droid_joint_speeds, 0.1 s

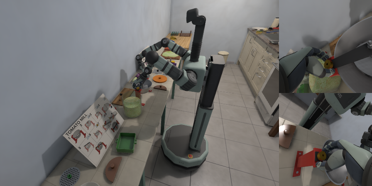R joints 121 12 26 72 1 -78 -132, 500 -118 947, 1 1 -100, -78 63 0, 38, tips 13 14 104, 20 64 106, 6 65 105, -8 34 55. L joints 128 11 54 114 69 9 29, 498 108 945, 0 0 -100, -93 -38 0, 35, tips 12 -15 105, 20 -63 105, 5 -63 105, -8 -34 55. Torso joints 702. Base. Camera 67 1083 1629, 32 -75 -57, -93 -36 -5

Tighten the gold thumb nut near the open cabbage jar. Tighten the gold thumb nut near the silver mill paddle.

[-0.02, -0.04, -0.02, -0.04, -0.02, -0.05, -0.03, 0.53, 0.000, 0.000, 0.000, 0.000, 0.000, 0.000, 0.000, 0.000, 0.000, 0.000, 0.000, 0.000, -0.02, -0.03, -0.01, -0.03, 0.01, -0.02, 0.04, 0.56, 0.000, 0.000, 0.000, 0.000, 0.000, 0.000, 0.000, 0.000, 0.000, 0.000, 0.000, 0.000, 0.002, 0.000, 0.000, 0.00]
